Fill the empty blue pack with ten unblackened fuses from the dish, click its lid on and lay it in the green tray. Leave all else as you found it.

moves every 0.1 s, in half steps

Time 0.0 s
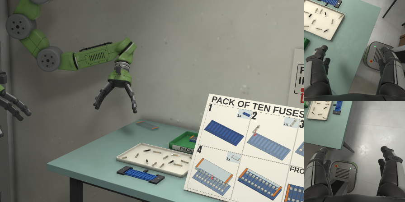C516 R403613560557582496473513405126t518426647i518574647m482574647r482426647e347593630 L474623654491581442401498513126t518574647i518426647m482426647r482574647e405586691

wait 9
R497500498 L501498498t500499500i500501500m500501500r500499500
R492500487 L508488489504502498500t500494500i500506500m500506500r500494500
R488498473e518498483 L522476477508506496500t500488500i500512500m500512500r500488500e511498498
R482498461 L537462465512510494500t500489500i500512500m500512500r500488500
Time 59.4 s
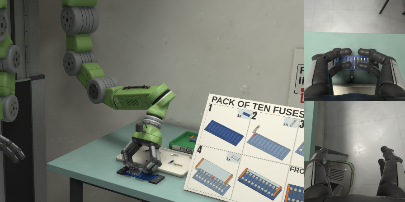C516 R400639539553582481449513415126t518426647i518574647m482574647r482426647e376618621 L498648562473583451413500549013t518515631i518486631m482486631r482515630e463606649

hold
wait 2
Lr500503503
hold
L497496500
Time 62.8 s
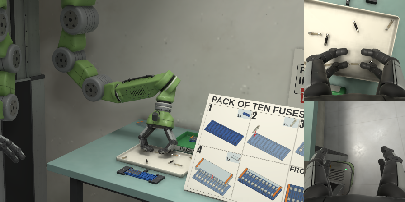C516 R400639539553582481449513415126t518426647i518574647m482574647r482426647e376618621 L513650607487593465407500535025t518520631i518479631m482478631r482521630e456608666

Li500505500m500505500r500496501
Lt500498500m500501500r500501500
Lt500503500i500501500r500499500
Lt500501499i500503498m500504498r500496498
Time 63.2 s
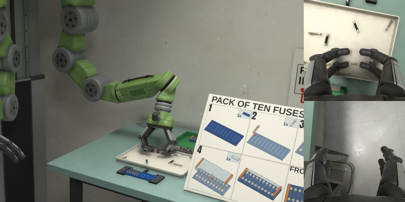C516 R400639539553582481449513415126t518426647i518574647m482574647r482426647e376618621 L513650607487593465407500536021t518519631i518482631m482479631r482521631e456608666

Lt500500499i500504498m500506498r500494498
Lt500497499i500505498m500507498r500493498
Lt500498499
Li500502499
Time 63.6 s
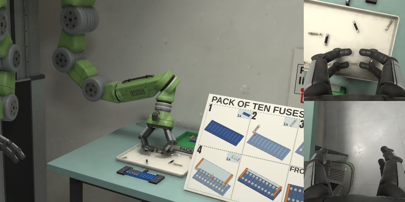C516 R400639539553582481449513415126t518426647i518574647m482574647r482426647e376618621 L513650607487593465407500535014t518517629i518487629m482480630r482520630e456608666

Lr500494498
hold
hold
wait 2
L499500502
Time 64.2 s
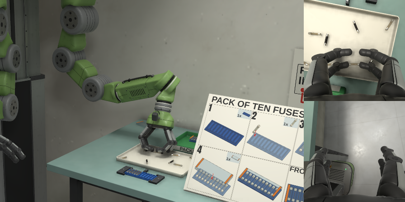C516 R400639539553582481449513415126t518426647i518574647m482574647r482426647e376618621 L513650607487593465407500535014t518517629i518487628m482480630r482520630e456608666

L499494502
L499488502
L499482502
L499476502
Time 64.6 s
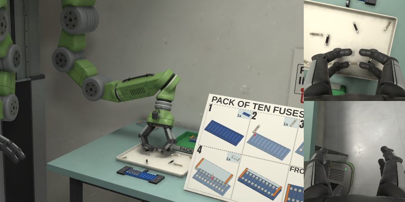C516 R400639539553582481449513415126t518426647i518574647m482574647r482426647e376618621 L513649607487593465406500535014t518517629i518487628m482480631r482520631e456607666

L499474502
L498476499
L498484499
hold
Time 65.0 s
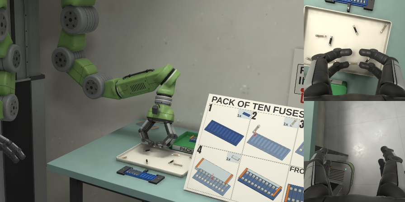C516 R400639539553582481449513415126t518426647i518574647m482574647r482426647e376618621 L513644607487593465406500535014t518517629i518487628m482480631r482520631e456605665

L499498502
hold
L499498502500498500500
L496492492500490500500
L494484481497482500500
